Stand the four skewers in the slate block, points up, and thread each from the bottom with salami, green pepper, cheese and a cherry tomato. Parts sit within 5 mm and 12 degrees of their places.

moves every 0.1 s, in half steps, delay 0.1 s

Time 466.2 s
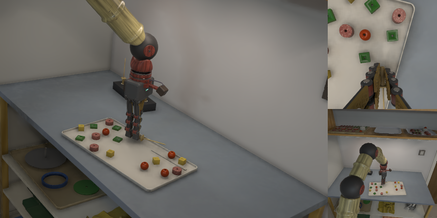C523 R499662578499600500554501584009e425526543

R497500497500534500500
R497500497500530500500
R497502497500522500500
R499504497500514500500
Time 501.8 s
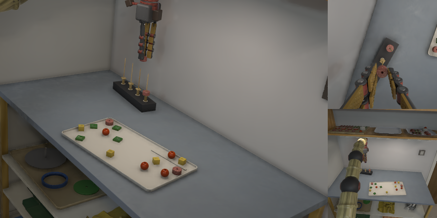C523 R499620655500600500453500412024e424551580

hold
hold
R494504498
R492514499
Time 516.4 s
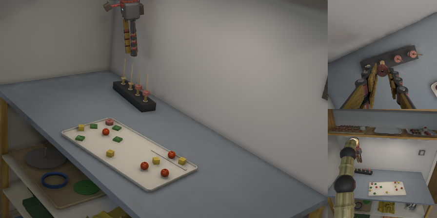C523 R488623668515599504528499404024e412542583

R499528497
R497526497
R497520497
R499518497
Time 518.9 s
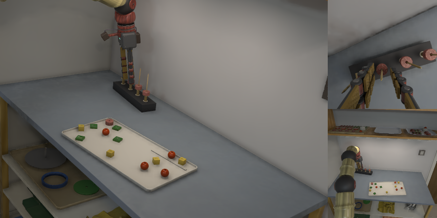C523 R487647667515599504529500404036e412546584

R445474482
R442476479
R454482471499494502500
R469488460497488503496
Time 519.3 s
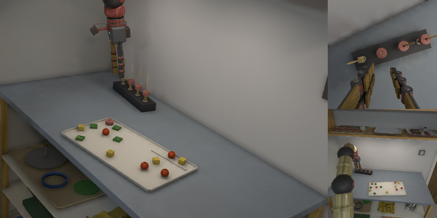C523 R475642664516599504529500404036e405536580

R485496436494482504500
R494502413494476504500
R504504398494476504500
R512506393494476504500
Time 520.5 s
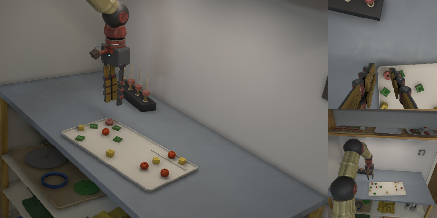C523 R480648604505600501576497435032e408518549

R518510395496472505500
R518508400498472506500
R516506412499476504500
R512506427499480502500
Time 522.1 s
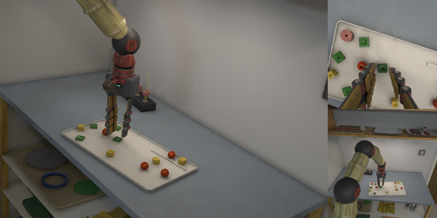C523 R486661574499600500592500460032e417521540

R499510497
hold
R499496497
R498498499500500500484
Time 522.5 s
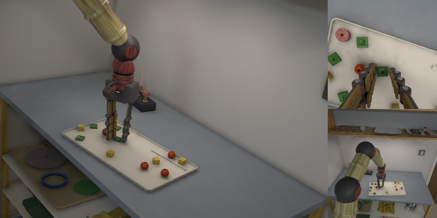C523 R486663574500600500592500460032e417522540

hold
R499496497
hold
R499496497
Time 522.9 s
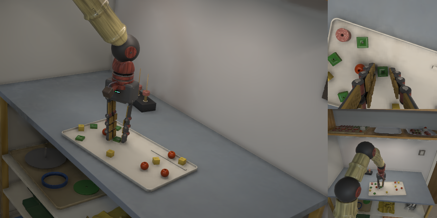C523 R486663574500600500592500460028e417522540

hold
hold
hold
R499498497502500501494
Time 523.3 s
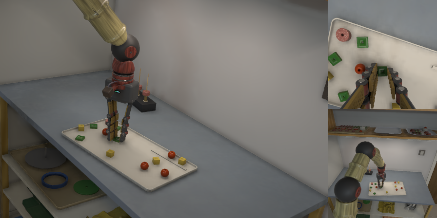C523 R486663574500600500592500460022e417522540

hold
hold
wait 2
R499490497
R499478497
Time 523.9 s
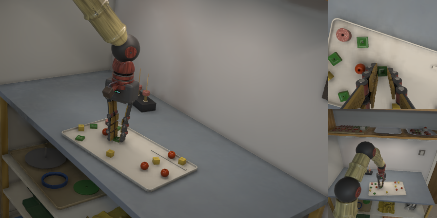C523 R486663574499600500592501460022e417522540

R502458501
R502444505
R504440517
R506446524
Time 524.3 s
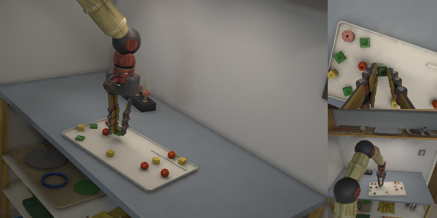C523 R487654575500600500592501460022e413517538

R504462521
R505476515
R502488505
R498494499
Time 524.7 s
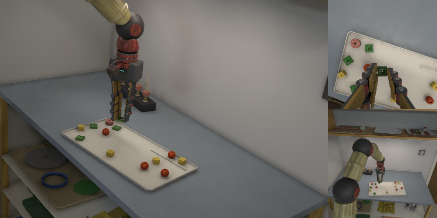C523 R488647579499600500592501460022e412516539

hold
R499496497
R501496498
R505496504500502500500
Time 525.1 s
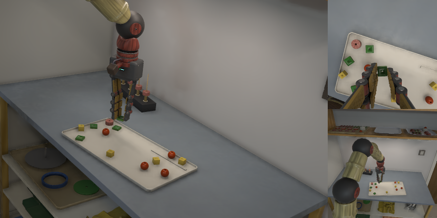C523 R488647579499600500592501460022e412516539

R512494513500506500500
R523488529500510500500
R536482545503514499500
R545476561503518499500
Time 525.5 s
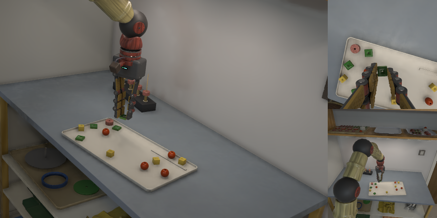C523 R492646584499600500590501455022e415519542

R550472574500522500500
R547468583500524500500
R540466589501526498500
R532460592503526499500
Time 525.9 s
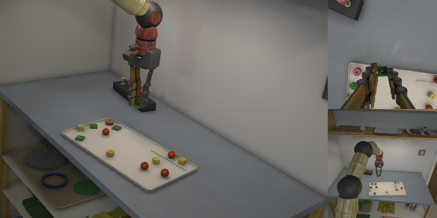C523 R502641600499600500581501441022e421527552

R526458592503526499500
R517458593501524498500
R508458594501524498500
R502456593501524498500
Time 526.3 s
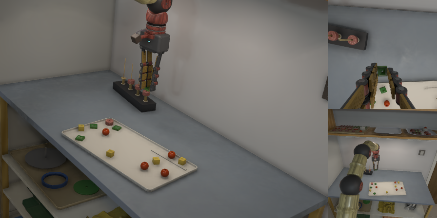C523 R507632621500600500569500427022e425536562

R495456588502522501500
R492460574502518501500
R492468559502516501500
R491476539501510498500
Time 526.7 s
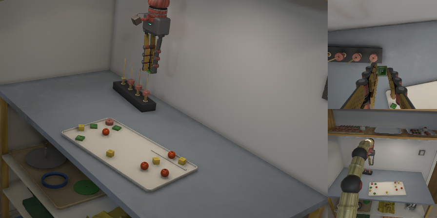C523 R506624639500600500556500417022e426545572

R494486521501506498500
R495490507
hold
hold
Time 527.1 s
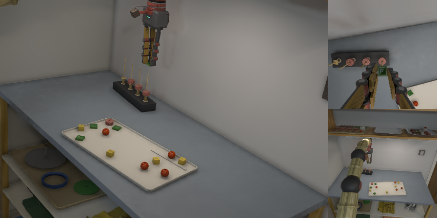C523 R505622644500600500553500415022e426547574

hold
R495506496
R493518495
R493526495
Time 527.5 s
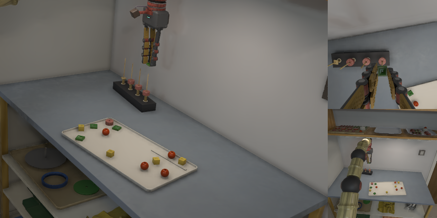C523 R505623644500600500553500415022e426546574

R495528496
R495526496
R497524497
R497524497
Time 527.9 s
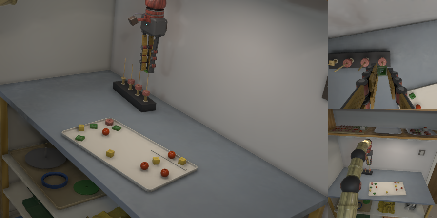C523 R504630643500600500553500415022e426547574

R497532497
R498552495
R500564496
R500564496
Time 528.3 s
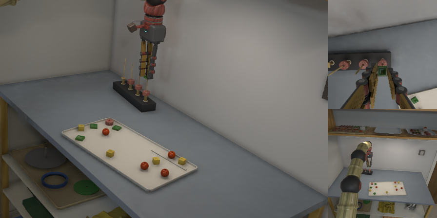C523 R504638643501600500553500415022e427550574

R497552497
R497536497
R496524494500500500511
R498510495
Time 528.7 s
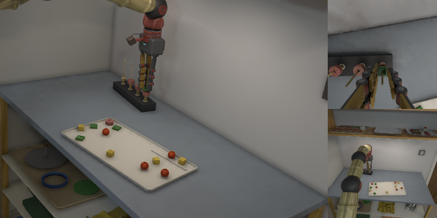C523 R505647643501600500553500415022e427552575

R498502495
R497498497
R497492497
hold
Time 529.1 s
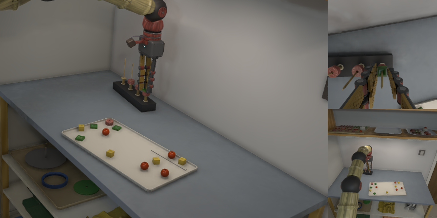C523 R504648643500600500553500415032e427552575

hold
hold
hold
R497486497
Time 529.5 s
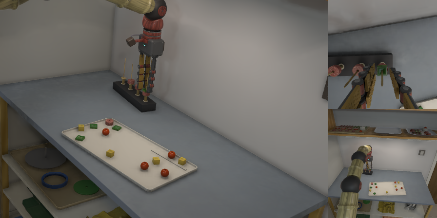C523 R504647643500600500553500415033e427552575

R492476493
R475470481
R456470470
R444470463
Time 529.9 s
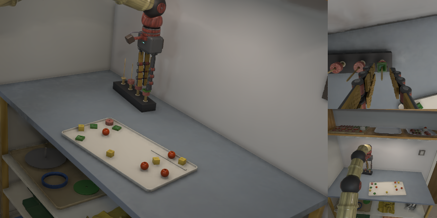C523 R501643641500600500553500415033e423543572

R443474460499504502500
R454486460499518502500
R468494461499536502500
R471500458499550502500
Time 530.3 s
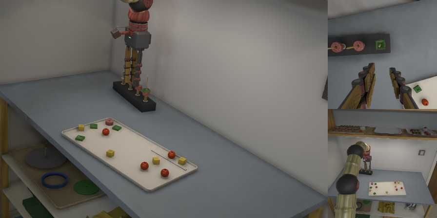C523 R490639633500600500545500411033e416532566

R470500451499556502500
R466502444498558499500
R463506436498560499500
R462510429497560501500
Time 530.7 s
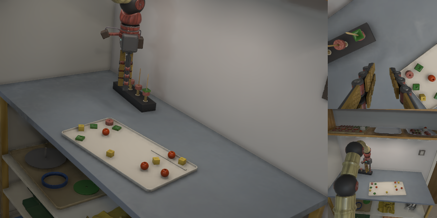C523 R484640623501600499505499400033e411524559

R462512422497560501500
R466512428498560499500
R469510436498558499500
R473508444497558501500
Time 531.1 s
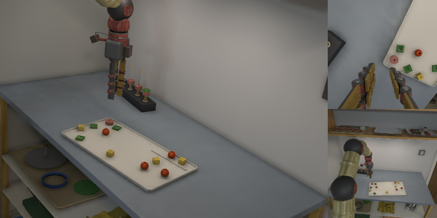C523 R476644608500600498461499408033e406517552

R475508445497560501500
R473510444498560499500
R472510441498558499500
R473508444498558499500
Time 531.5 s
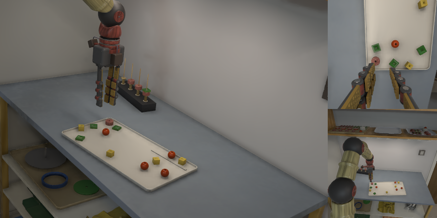C523 R471646596500600497426498433033e403514546

R473510444498560499500
R473510444498560499500
R471510443498558499500
R473508444496558499500
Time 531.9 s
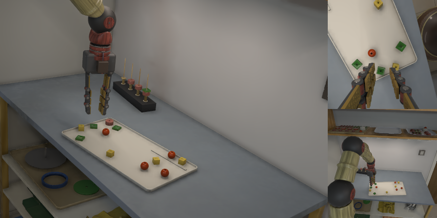C523 R465649584499600496404498471033e400511541

R475508445496558499500
R476508452498550499500
R482506458498542499500
R488504471498530499500
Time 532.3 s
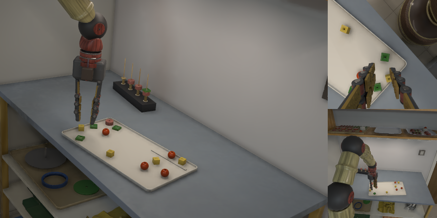C523 R460651574498600495401499510033e397509536

R491500484498518499500
R495498491
R498498495
Re509496504
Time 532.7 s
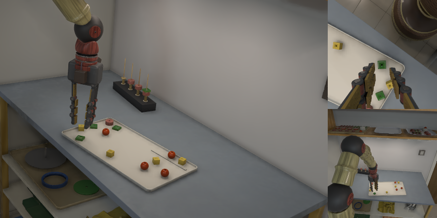C523 R458652571498600494402499522033e396508535

hold
hold
R500506500
R500516500
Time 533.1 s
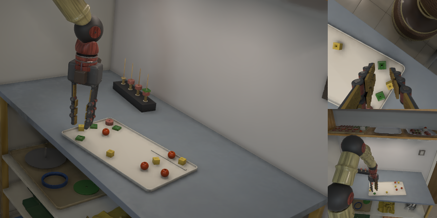C523 R458652571498600494402499522033e397508536

R502532501503500499500
R502540501
R499536497
R499524497
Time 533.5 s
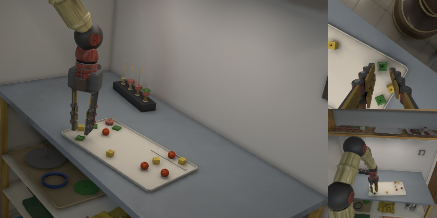C523 R459660571498600495402499522033e401512538

hold
R499500497
hold
R499498497500500500483
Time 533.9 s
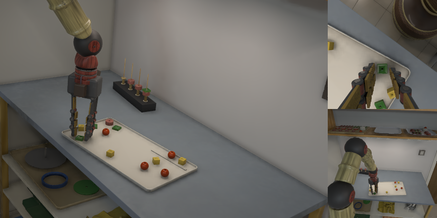C523 R459663571498600495402500522033e402513539

hold
hold
hold
hold
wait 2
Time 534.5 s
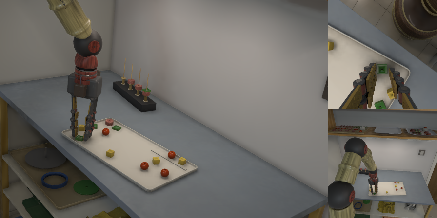C523 R459663571498600495402500522023e402513539

hold
hold
hold
hold
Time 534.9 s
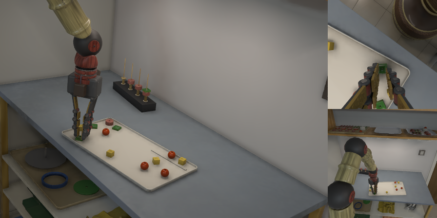C523 R459662571499600495402500522016e402513539

hold
hold
R499496497
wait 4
R500496500503500499517
R500494500505500498500
R499492497507498499500
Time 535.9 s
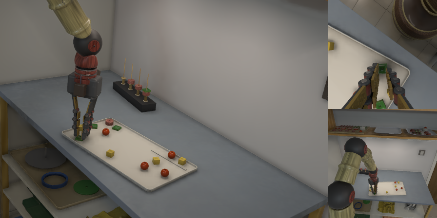C523 R459662571499600496402500522016e401512538

R499490497507498499500
hold
hold
hold
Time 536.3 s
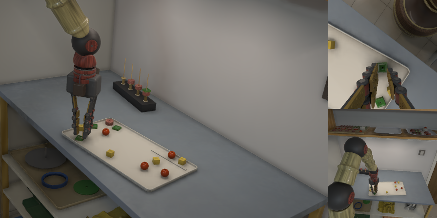C523 R459661571500600500402500521028e400511537

hold
hold
R498500495
R498506495
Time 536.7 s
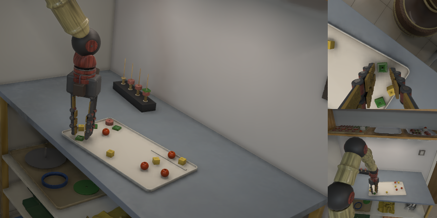C523 R459661571500600500402500521033e400511537

R499508493
R498506495500498500500
R498502495
R499498497
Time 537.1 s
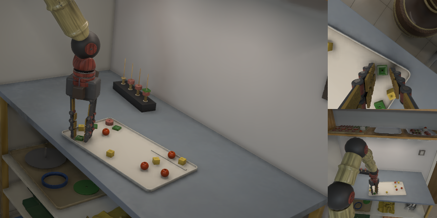C523 R458663570500600500402500520033e401512537

hold
R500496500500500500483
hold
hold
hold
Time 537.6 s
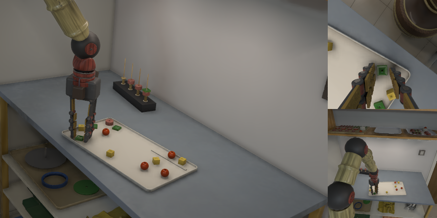C523 R458663570499600499402500520033e401512537

hold
hold
hold
hold
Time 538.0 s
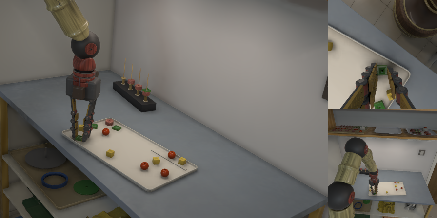C523 R458663570500600499402500520022e401512537

hold
hold
R499488497
R499478497
R500460500
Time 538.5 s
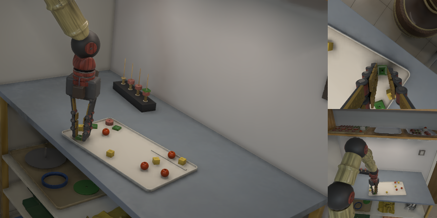C523 R458661570500600500402500520022e400511536

R502446505
R509440514
R511446522
R509462521
